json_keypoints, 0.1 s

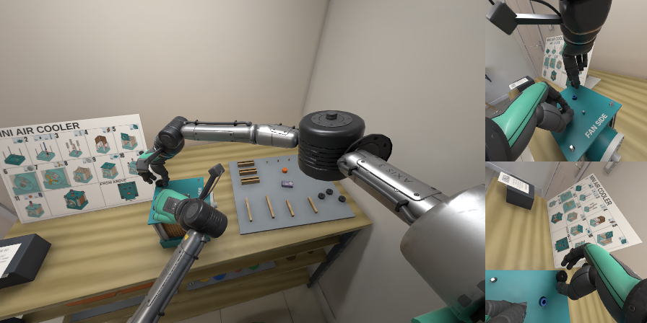R 538 140 170, 0 1 -100, 55 84 1, 34, tips 15 22 124, 24 70 125, 6 71 125, -10 40 66, -21 39 60. L 446 78 159, 51 -2 -86, -44 -86 -24, 0, tips 22 -44 120, 17 -52 121, 7 -44 64, -10 -42 57, -22 -41 52. Base. Head -14 41. Camera 88 -21 616, 72 -18 -67, -23 -97 0
{"right": {"points": [538.1, 138.6, 289.5, 522.8, 117.5, 169.3, 552.3, 162.3, 169.7], "thumb": [14.5, 21.6, 124.5], "index": [23.6, 70.1, 124.9], "middle": [5.9, 70.6, 125.2], "ring": [-9.6, 40.0, 65.9], "little": [-21.2, 38.9, 59.5]}, "left": {"points": [385.0, 79.8, 262.6, 441.6, 69.0, 156.8, 450.4, 86.3, 161.7], "thumb": [21.6, -43.6, 119.8], "index": [17.3, -52.3, 121.5], "middle": [6.6, -44.3, 63.8], "ring": [-9.7, -42.4, 57.3], "little": [-21.6, -41.4, 51.8]}, "base": [0.0, 0.0, 0.000], "head": [-0.236, 0.719]}

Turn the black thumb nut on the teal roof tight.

{"right": {"points": [536.4, 154.3, 287.3, 521.0, 133.5, 167.2, 550.0, 177.5, 167.4], "thumb": [15.0, 22.8, 124.3], "middle": [5.8, 70.9, 125.2], "ring": [-9.6, 40.0, 66.0], "little": [-21.0, 38.9, 59.5]}, "left": {"points": [389.5, 81.5, 246.2, 442.8, 71.0, 138.7, 451.9, 88.5, 143.4], "thumb": [16.4, -41.2, 121.4], "index": [17.2, -50.9, 122.1], "middle": [6.5, -44.1, 63.6], "ring": [-10.7, -43.2, 56.2], "little": [-21.3, -41.4, 51.8]}, "base": [0.3, 0.0, 0.000], "head": [-0.235, 0.719]}
